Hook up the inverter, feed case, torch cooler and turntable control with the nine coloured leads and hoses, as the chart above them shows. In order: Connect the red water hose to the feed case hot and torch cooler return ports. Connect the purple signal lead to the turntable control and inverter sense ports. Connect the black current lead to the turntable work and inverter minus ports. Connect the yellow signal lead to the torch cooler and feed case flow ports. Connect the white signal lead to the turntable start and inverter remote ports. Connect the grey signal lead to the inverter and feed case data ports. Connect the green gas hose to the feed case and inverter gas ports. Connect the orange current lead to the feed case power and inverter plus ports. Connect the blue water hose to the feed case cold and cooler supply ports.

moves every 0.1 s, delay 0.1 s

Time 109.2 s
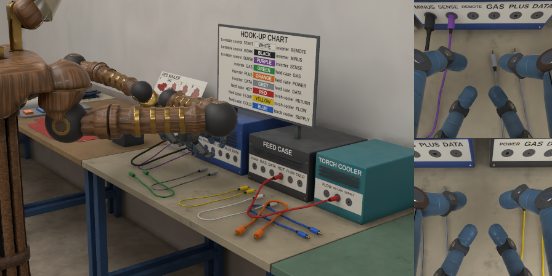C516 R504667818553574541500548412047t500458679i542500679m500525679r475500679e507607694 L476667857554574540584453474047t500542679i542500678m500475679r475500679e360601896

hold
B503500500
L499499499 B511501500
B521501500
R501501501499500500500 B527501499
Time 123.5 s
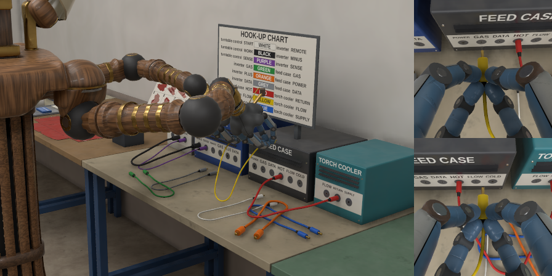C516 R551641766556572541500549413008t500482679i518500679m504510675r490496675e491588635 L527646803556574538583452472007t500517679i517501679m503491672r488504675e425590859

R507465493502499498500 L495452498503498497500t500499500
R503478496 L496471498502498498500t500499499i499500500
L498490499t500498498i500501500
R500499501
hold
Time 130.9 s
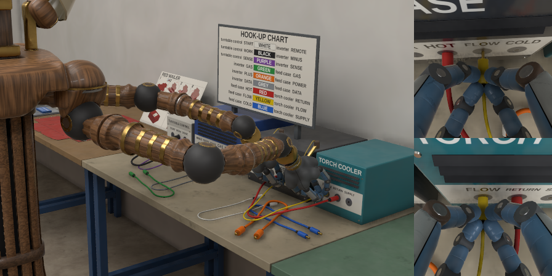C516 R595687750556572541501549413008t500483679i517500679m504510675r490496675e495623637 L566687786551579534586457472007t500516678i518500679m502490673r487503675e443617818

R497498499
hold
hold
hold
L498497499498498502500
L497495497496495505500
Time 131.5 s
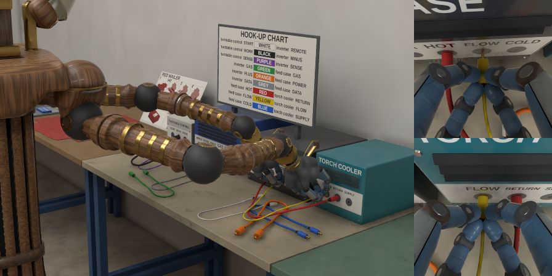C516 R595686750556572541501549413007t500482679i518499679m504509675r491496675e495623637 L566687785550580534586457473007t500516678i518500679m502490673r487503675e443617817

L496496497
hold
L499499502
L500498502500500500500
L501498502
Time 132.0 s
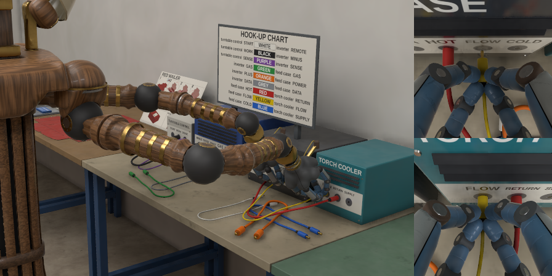C516 R595686750556572541501549413007t500482679i518499679m504509675r491496675e495623637 L566687785546583533589460478007t500516678i518500679m502490673r487503675e443616814

L501499502
L499501502502502497500
L497502503504504494500
L498501503503504495500
hold
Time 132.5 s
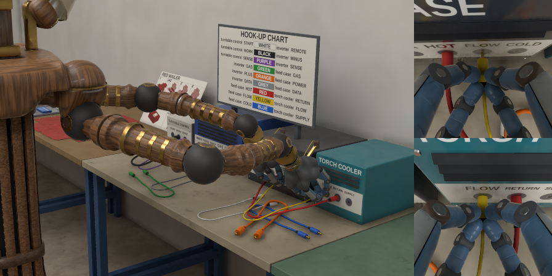C516 R595686750556572541501549413007t500482679i518499679m504509675r491496675e495623637 L567687786551579534586457473007t500516678i518500679m502490673r487503675e443617818

hold
L502496502499499501500
L506493504499499502500
L508492507499499502500
L509493508t500501501
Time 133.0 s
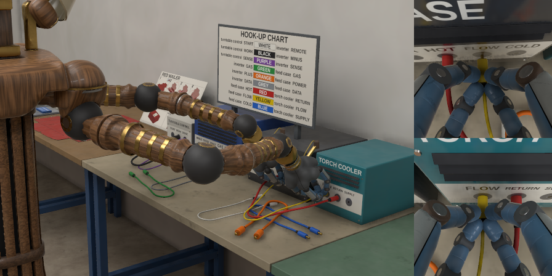C516 R595686750556572541501549413007t500482679i518499679m504509675r491496675e495623637 L568686786549580533587458473008t500516678i518500679m500489673r487503675e443616815

L511492511m499513492
L512492513m502515491
Lm502516491
hold
L501502507503499495500
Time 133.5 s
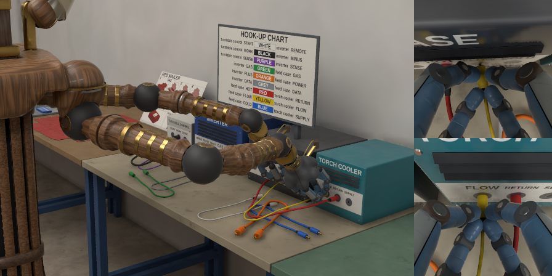C516 R595686750556572541501549413007t500482679i518499679m504509675r491496675e495623637 L570684787548582532588460474016t500517679i518500679m492482676r481497678e444616811

L496505503505499493500
L493506501506500491500
L493504499506500490500m502515491
R499498500 L495501500504500493500m499512493r510495494
Lm496510494r509493495
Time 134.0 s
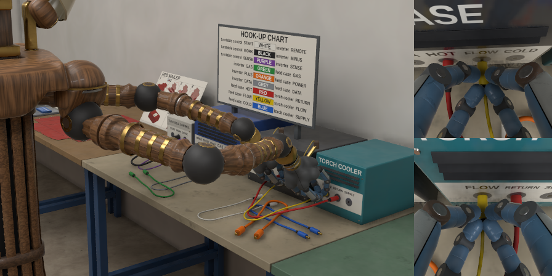C516 R595687750556572541501549413007t500482679i518499679m503509675r491496675e495623637 L568686786557573538582451470010t500517679i518500679m499488674r487503675e443617819

Lr507493496
hold
hold
L500497503498499503500
L502494505495499507500
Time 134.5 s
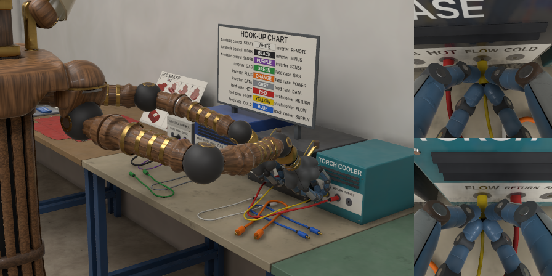C516 R595686750556572541501549413007t500482679i518499679m503509675r491496675e495623637 L568686787556574538583452471010t500517679i518500679m498488674r486502675e443616818

L504493507496500505500
L507493510
L509492513
L510492514
L508494512501499499500
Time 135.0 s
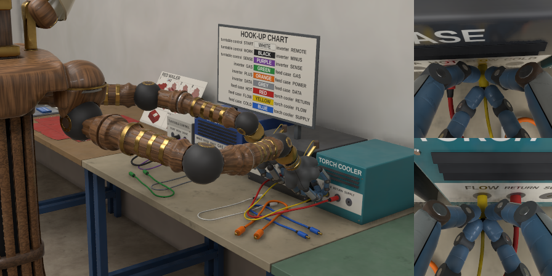C516 R595686750556572541501549413007t500482679i518499679m504509675r491496675e495623637 L570683788552579534585456472016t500517679i518500679m492482677r480496678e443615816

L505497510
L500503505
L495507501502499497500
L493507498504499494500
L493504497506500492500
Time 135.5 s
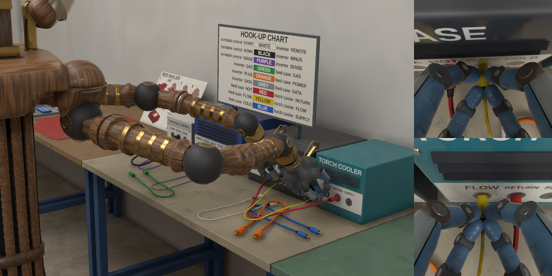C516 R595687750556572541501549413007t500482679i518499679m503509675r491496675e495623637 L569685788554576536584454472012t500517679i518500679m496486676r484500676e443616817

L494501497504500494500
hold
hold
hold
Lt500510499i507500500m500493500r493500500
hold
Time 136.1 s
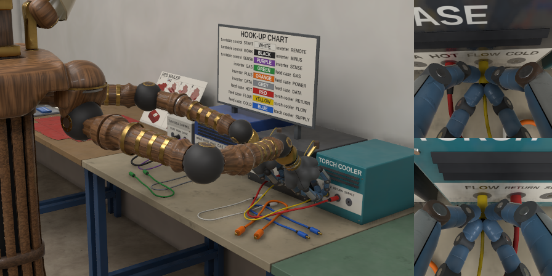C516 R595687750556572541501549413007t500482679i518499679m503509675r491496675e495623637 L569686787558572539582451471012t500519679i518500679m499487674r486502675e443616819

Lt500510499i507500500m499493500r493500500
Lt500514500i507500500m500493500r493500500
L499499501t500516501i507500500m501491502r493499502
Li507500499m502493503r495499503
Li507500499m502497503r498499503
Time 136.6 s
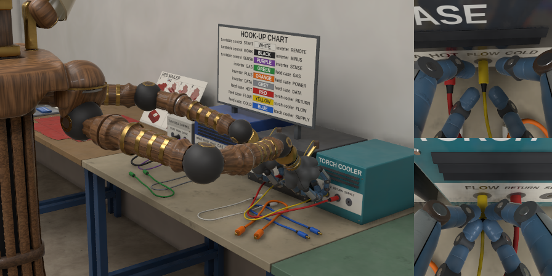C516 R595686750556572541501549413007t500482679i518499679m503509675r491496675e495623637 L568685787558572539582451470045t500541679i529500678m499476675r475501677e443616819

Li508500500m501499503
Li510500501r501499501
Li509500501
hold
hold
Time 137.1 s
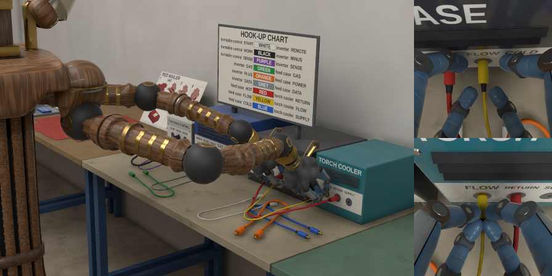C516 R595686750556572541501549413007t500482679i518499679m503509675r491496675e495623637 L568686787557572539582451471048t500543679i541500679m500475678r475500679e443616819

hold
hold
L499499501
L499499502
hold
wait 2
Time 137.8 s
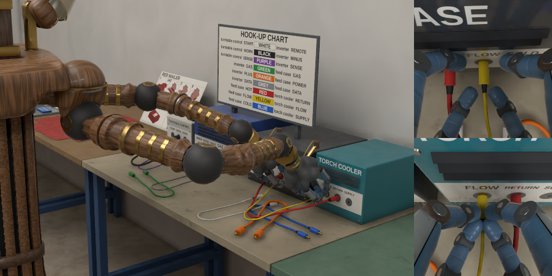C516 R595686750556572541501549413007t500482679i518499679m503509675r491496675e495623637 L569686787557572539582451471048t500543679i542500679m499475678r475500679e443616819

Rt500490499i507501500m500507501r493500501
hold
Rt500489499i507500500m500507501r493500501
Rt500486500i507500500m500507500r493500500
Rt500485501i507500499m498508500r493502500
Ri507500500m498510503r490503503
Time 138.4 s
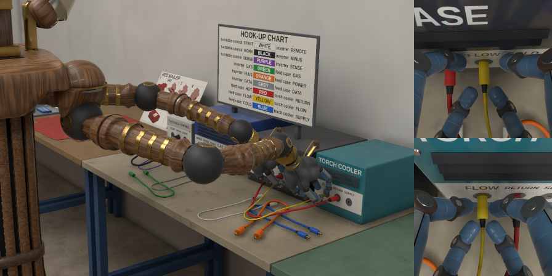C516 R595686750556572541501549413034t500463678i527500678m503517674r482497675e495623637 L569686787557572539582451471048t500543679i542500679m499475678r475500679e443616819

Ri507500499m497508504r493503503
Ri509500500r496502503
Ri509500500
Ri509500501m499501501
Rm499501501
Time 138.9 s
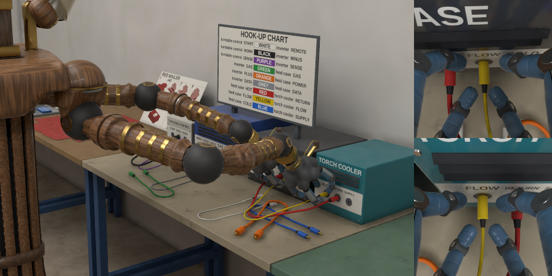C516 R595686750556572541501549413046t500458679i539500678m501524678r475500679e495623637 L569686787557572539582451471048t500543679i542500679m499475678r475500679e443616819

hold
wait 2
R498499501
hold
R499499501
hold
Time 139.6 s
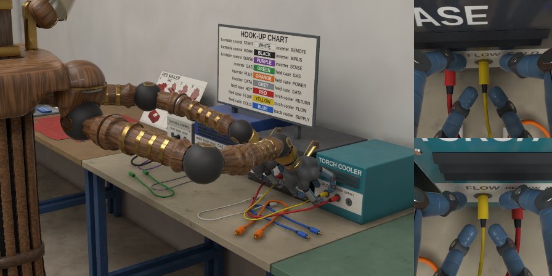C516 R595687750556572541501549413046t500458679i542500679m500524678r475500679e495623637 L569686787557572539582451471048t500543679i542500679m499475678r475500679e443616819

hold
hold
R497493500 L497491499501500500500
R495486498500499500500 L495483498
R493481497 L490475496
R490478496 L484471496499500501500
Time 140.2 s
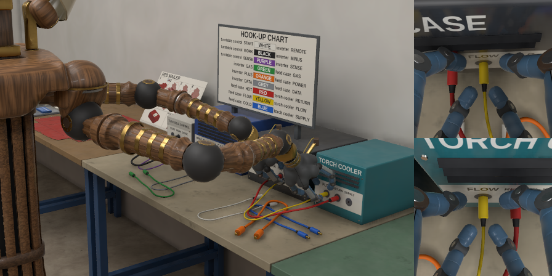C516 R594682749555572542502549413047t500458679i542500679m500524679r475500679e494620635 L567680787557572540582451470048t500543679i542500679m500475678r475500679e442613820

R483474494 L474469495498500502500e497488516
R476473491e496492495 L464473493498500504500e495488520
R470475489e488483484 L456484494497500505500
R466480487500500501500e485481481 L452497494496499506500
R463485487499500502500e484487481 L453510495496499507500
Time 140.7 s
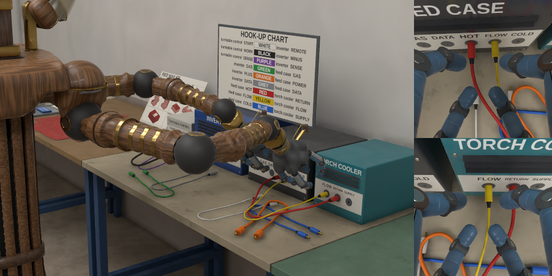C516 R581669744556572541501549413047t500458679i542500679m500524679r475500679e487611626 L547670783553577536585455472048t500543679i542500679m500475678r475500679e439607835

R462489488 L459519496497500506500
R466494489 L471529498498500505500
R472496491499500501500 L483532499498499503500
R484498495 L492521499499499502500
R494499499
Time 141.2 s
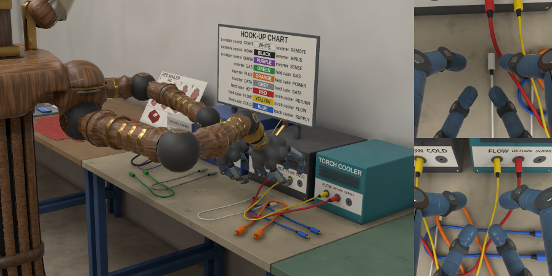C516 R565666739555574540500548412047t500458679i542500679m500524679r475500679e479609618 L534682782548581533587459474048t500543679i542500679m500475678r475500679e436612841

R498499500500500501500
hold
hold
hold
hold
L503500508
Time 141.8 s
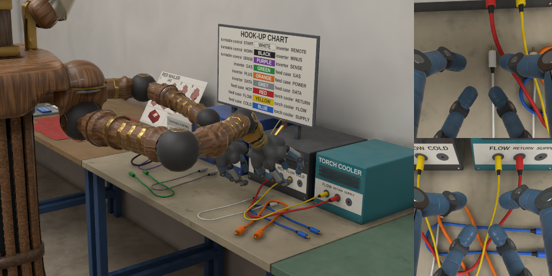C516 R565666739554574540500548412047t500458679i542500679m500524679r475500679e479608618 L534682782547582533588460474048t500543679i542500679m500475678r475500679e436612841

L506502516499500500500
L506505519
L506508517
L504512513500499499500
R499499500 L502516508
